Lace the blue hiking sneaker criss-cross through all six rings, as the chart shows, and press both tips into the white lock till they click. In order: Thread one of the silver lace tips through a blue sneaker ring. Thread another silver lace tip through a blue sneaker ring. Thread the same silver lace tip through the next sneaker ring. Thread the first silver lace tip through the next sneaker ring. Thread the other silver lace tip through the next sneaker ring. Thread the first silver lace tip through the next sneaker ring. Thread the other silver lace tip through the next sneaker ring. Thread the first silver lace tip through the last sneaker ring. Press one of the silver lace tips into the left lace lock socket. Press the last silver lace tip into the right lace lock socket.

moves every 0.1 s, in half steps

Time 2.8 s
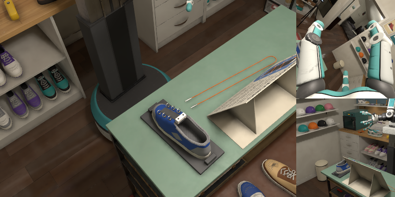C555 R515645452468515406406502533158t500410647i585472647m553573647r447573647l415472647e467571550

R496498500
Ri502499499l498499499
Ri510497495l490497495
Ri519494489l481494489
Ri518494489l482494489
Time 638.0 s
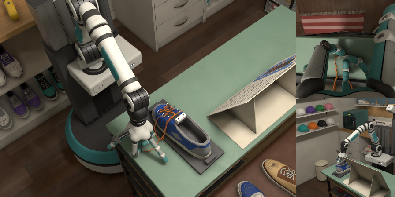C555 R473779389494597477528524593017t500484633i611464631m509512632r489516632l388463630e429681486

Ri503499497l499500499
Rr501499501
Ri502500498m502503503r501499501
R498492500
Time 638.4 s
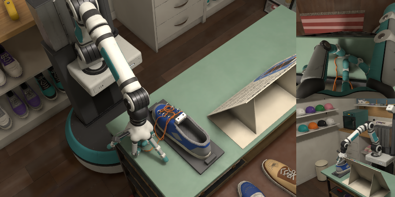C555 R473779389494597477528524593017t500484633i612464630m509513632r490514633l387463629e429681486

R498480500i502499498r500499500
R498468500m501501501
R498462500m499498499
R498470500i501500499m499498498
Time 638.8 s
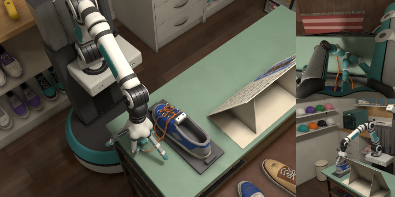C555 R473773389494597477528524593018t500484633i613463629m511515634r490513633l387463629e428680487

hold
Rm499499499
hold
hold
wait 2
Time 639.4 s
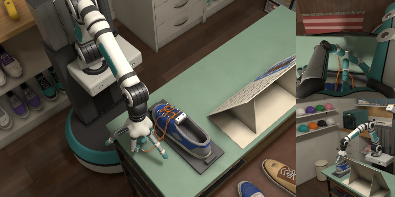C555 R473771389494597477528524593016t500484633i613463629m509513633r490513633l387463629e428680487

hold
R498494500
R498484500e500486500
R498472502e502472498
R498460502e502462498
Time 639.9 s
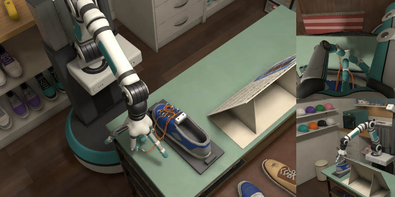C555 R473769389494597477528524593016t500484633i613463629m509513633r490513633l387463629e428677488

R498452500e500460500
R498450500e500460500
R498452500e500460500
R498456500e500460500
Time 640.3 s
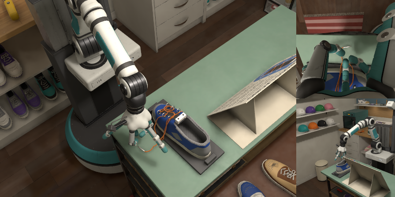C555 R473757389494597477528524593016t500484633i613463629m509513633r490513633l387463629e428668488

R498462502e502460498
R498458502e502460498
R498458500e502460498
R498458500e502460498
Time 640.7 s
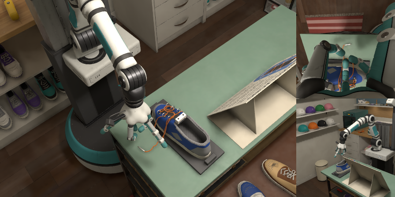C555 R473748389494597477528524593016t500484633i613463629m509513633r490513633l387463629e428659488

R498460500e502460498
R498456502e500460500
R498460502e500460500
R498460500e502460498
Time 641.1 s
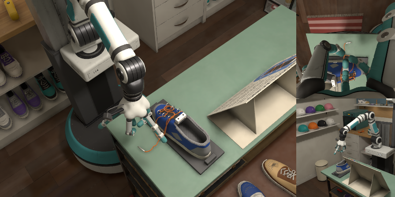C555 R473740389494597477528524593016t500484633i613463629m509513633r490513633l387463629e428650488

R498458500e502460498
R498462500e502460498
R496472502e502462496
R496484502e502476496
